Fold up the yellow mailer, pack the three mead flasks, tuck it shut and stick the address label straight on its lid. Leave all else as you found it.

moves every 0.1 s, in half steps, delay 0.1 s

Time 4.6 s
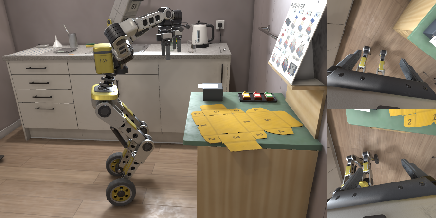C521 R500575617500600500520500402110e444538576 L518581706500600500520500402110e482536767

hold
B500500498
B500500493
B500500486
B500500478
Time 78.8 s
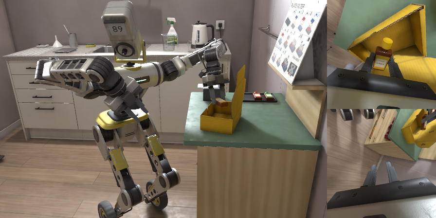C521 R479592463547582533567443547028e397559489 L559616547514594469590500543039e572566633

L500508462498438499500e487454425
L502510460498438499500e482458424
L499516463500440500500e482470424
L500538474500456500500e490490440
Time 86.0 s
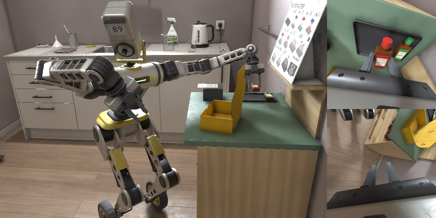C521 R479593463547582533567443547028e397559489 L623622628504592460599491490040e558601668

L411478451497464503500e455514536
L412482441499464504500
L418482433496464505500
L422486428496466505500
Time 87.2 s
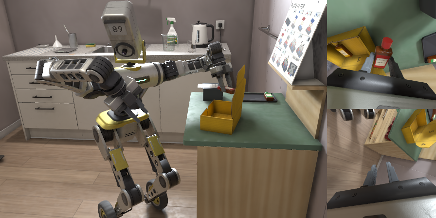C521 R479593463547582533567443547028e397559489 L577613585526592470580497560040e562594663

L459504402497472503500e555440392
L465504401497472503500
L469504399497472500500
L473508403499476502500
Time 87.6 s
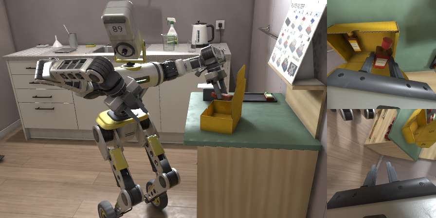C521 R479593463547582533567443547028e397558489 L567614564530592475565499576040e574581640

L484506440499486502500
hold
L500498500
hold
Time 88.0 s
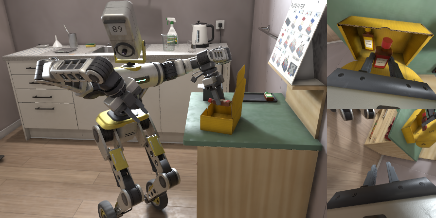C521 R479593463547582533567443547028e397559489 L562615548533592479554500584040e576576623

L503502500500498500500
L513524497500484500500
L522548492500472500500
L516560493500480500500e503512487
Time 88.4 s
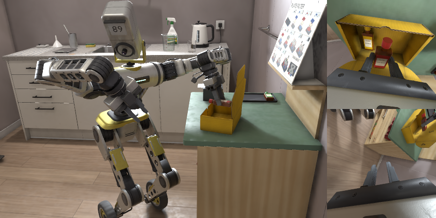C521 R479592463547582533567443547028e397559489 L563617548534592481549500587040e576577622

L504562498
L499558502
L500554500
L500542500
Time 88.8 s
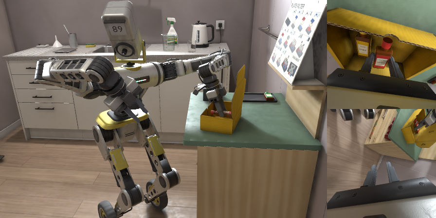C521 R479593463547582533567443547028e397559489 L565631547535592484541500591040e577581620

L500526500
L500512500
L499504502500500500510
L499504502500500500508
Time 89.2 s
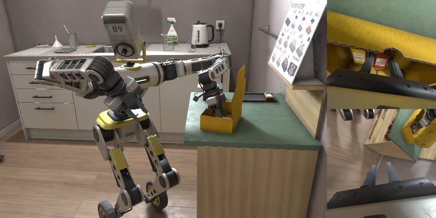C521 R479592463547582533567443547028e397559489 L565637547536592484541500591040e578583620

L500502500
hold
hold
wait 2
L497468500
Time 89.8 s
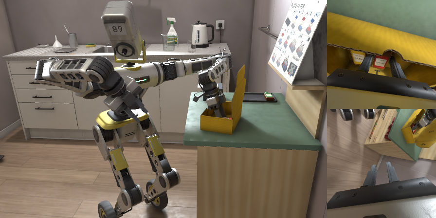C521 R479593463547582533567443547028e397559489 L565637547536592484541500591048e578583620

L496434502
L491412505e493462502
L490406512500506500506
L501418540501526496500
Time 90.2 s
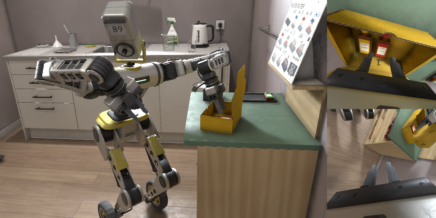C521 R479593463547582533567443547028e397559489 L564622548535592483542500591048e577579621

L515438570501546493500
L534460588499552492500
L547476591498548493500
L556490590499544494500
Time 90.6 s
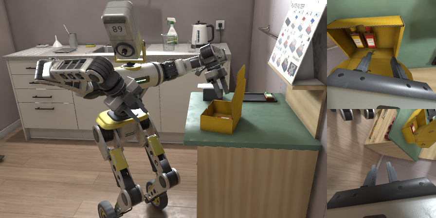C521 R479592463547582533567443547028e397559489 L567611560533590473565498576054e574581640

L561496589501542493500
L564502589501538493500
L568508587502534494500e443554567
L571512584501532496500e451546548
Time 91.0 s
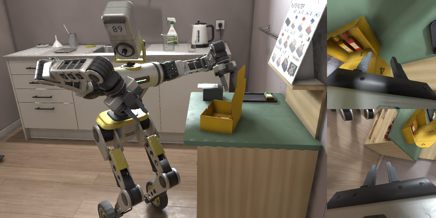C521 R479593463547582533567443547028e397559489 L583610582526588462587495549054e562595664

L571514581501530496500e459536534
L571516581501530496500e466528526
L572518582499528494500e476518517
L573520581499526494500e487510510
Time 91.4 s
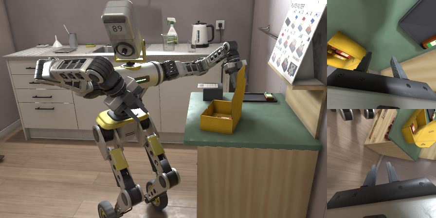C521 R479592463547582533567443547028e397558489 L599613600519588456596493528054e553603672

L573522578502524494500e499502502
L574522576502524494500e507496495
L574524576501524496500e513490490
L578524572501522496500e526482480
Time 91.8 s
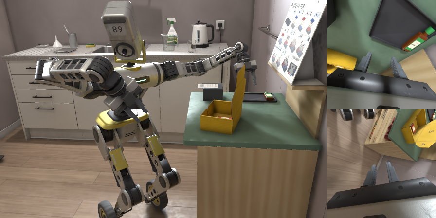C521 R479592463547582533567443547028e397559489 L616618617514587452599490510054e551604673

L579522562501522496500
L571516546501522498500
L564512529501520498500
L559508520501518498500
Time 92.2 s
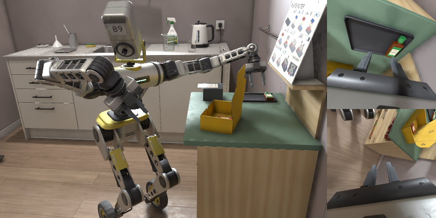C521 R479593463547582533567443547028e397558489 L632622630507586450599489494054e559598667

L540504512503512497500
hold
hold
hold
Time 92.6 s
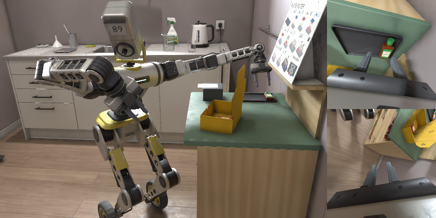C521 R479593463547582533567443547028e397559489 L638623632504587450598488486054e566592658

hold
hold
L516520487
L529540474
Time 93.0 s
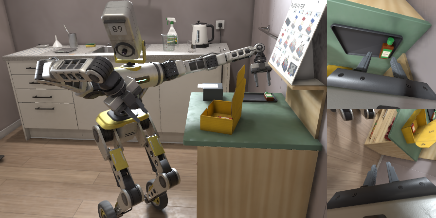C521 R479593463547582533567443547028e397559489 L639623631504587450598487487054e566592659

L528544472
L520538475500500500497
L511532480500500500497
L503526484500500500495
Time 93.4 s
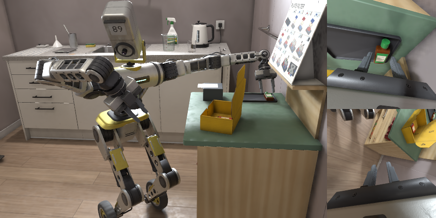C521 R479593463547582533567443547028e397558489 L644633625504587450598488486051e570590652

L499520489
L498516493
L498510496
L500502497
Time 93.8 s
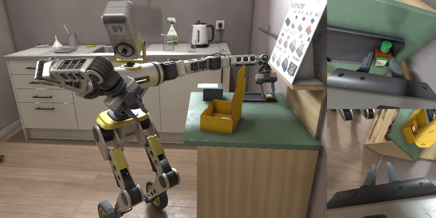C521 R479593463547582533567443547028e397558489 L644637623504587450598488487046e570591652

hold
L500502500500500500460
L500502500500500500460
L500502500500500500490
L500502500500500500490
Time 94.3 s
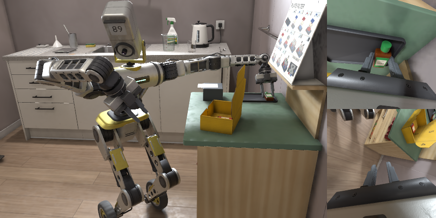C521 R479593463547582533567443547028e397559489 L644637623504587450598488487041e569591652

L500502500500500500490
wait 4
L496476515
L490448531
L475430539500498500500
L457432537499496502500
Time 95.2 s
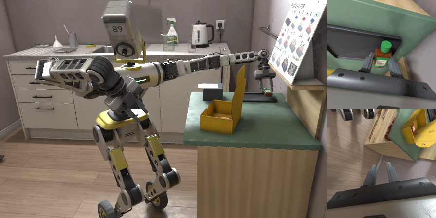C521 R479593463547582533567443547028e397559489 L642629627504587450598488487041e569591654

L445452517500488503500
L438474493502478504500e450548558
L433482481500472503500
L423486468499468504500
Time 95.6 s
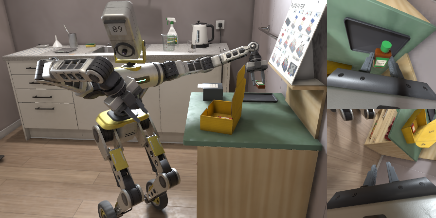C521 R479593463547582533567443547028e397559489 L630620630509587452599489499041e560597666

L413486455499464507500
L412486443499464507500e456532529
L417486437499464507500e472524516
L421490430499464507500e481516510
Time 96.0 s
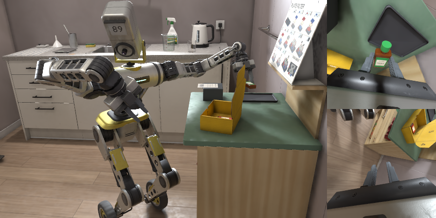C521 R479592463547582533567443547028e397558489 L611617620519588456596492526041e549606675

L423492427501466506500e495504503
L427492422501468506500e508492496
L431494417498468506500e523482485
L436496414498468506500
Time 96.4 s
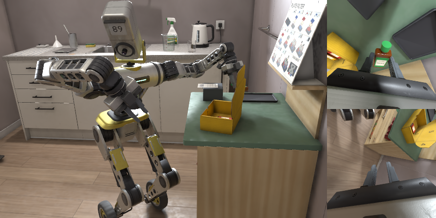C521 R479592463547582533567443547028e397558489 L595615605526589463586495550041e547607676

L439496414501470506500
L441498411501470506500
L444498410499470504500
L445498409499472504500
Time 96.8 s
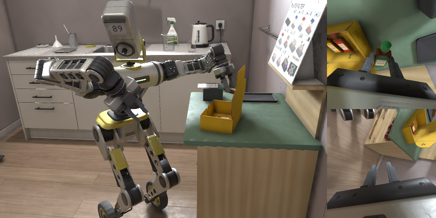C521 R479593463547582533567443547028e397558489 L581615586532590470572498569041e557599669

L450500407499474504500
L454500405499474504500
L459502412499476504500
L476500444499486504500
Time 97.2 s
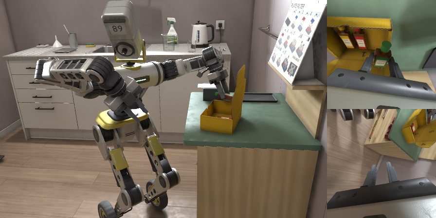C521 R479593463547582533567443547028e397558489 L570615566534591477557499582041e571585648

L492500481499494502500
hold
hold
L512522495500486500500
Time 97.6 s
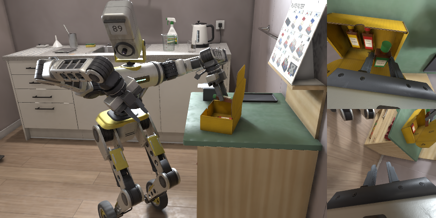C521 R479592463547582533567443547028e397558489 L568615561534591478553500585041e574581638

L522548492500472500500
L516560493500480500500e504506493
L507560498
L500556500
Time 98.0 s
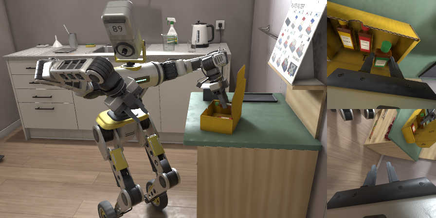C521 R479593463547582533567443547028e397558489 L571625559537591483542500591041e575583636

L499552502
L499538502
L500526500
L500514500
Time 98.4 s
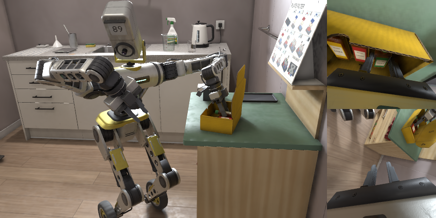C521 R479592463547582533567443547028e397558489 L571635560537591483542500591041e575586637

L499506502502500501510
L500502500500500503507
hold
L500500500
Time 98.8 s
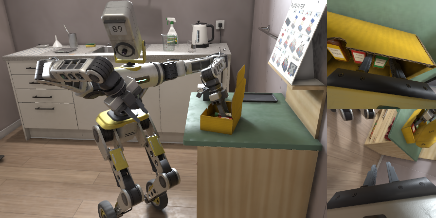C521 R479593463547582533567443547028e397558489 L571637560537591483541500591047e575586637

hold
hold
L496468502
L492432504500500500497
L482412509500504500500
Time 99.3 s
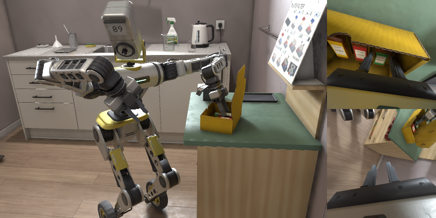C521 R479593463547582533567443547028e397559489 L571634560537591483541500591047e575586637

L477406515500510500485
L481406523501530498500
L488416527501546498500
L493450518500532500500
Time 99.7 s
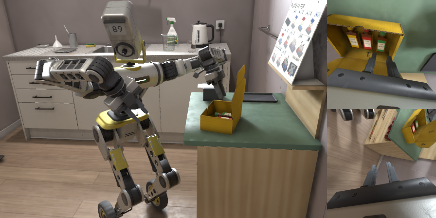C521 R479593463547582533567443547028e397559489 L567614563535591479552500586029e574582639

L498486506500512500500
hold
hold
B500500501
L500500500 B500500507
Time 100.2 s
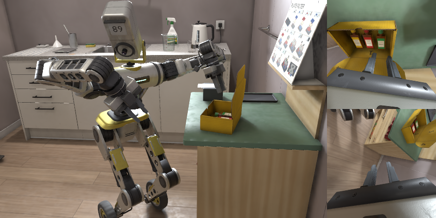C521 R479593463547582533567443547028e397559489 L566607566532591474564500577029e573582643

B500500520
R502500501 L502500501 B499500534
B499500546
R502500501 L500500503 B499500556
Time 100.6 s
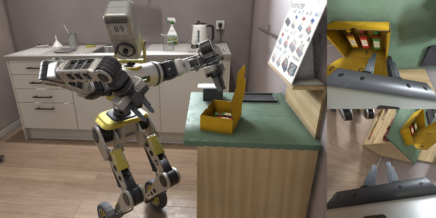C521 R486593464545582536564443551028e403559486 L567607572533591476559500580029e570582650

R503500500 B499500565
L500500500500498500500 B498500570
L500500500 B498500572
B499500572
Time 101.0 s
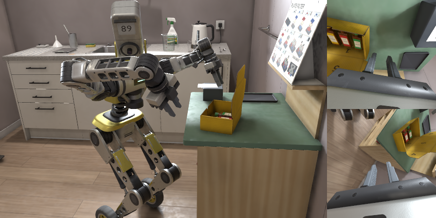C521 R511593474537582544553443562028e425558479 L569607596537591483542500591029e557582672

R500500500 B499500569
B499500562
B499500554
B499500543
